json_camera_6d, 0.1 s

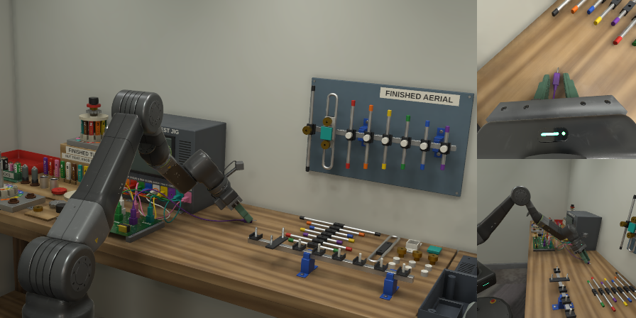R 25 177 1909, 60 70 37, 29 24 -93, 27. Base. Camera 644, 4 -97 -24
{"arm": {"position": [0.025, 0.177, 1.909], "rotation": [0.741, -0.669, 0.061, 0.292, 0.240, -0.926], "gripper": 0.027}, "base": [0.000, 0.000, 0.000]}

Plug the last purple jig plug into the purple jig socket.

{"arm": {"position": [0.025, 0.177, 1.909], "rotation": [0.740, -0.670, 0.060, 0.292, 0.241, -0.925], "gripper": 0.000}, "base": [0.000, 0.000, 0.000]}
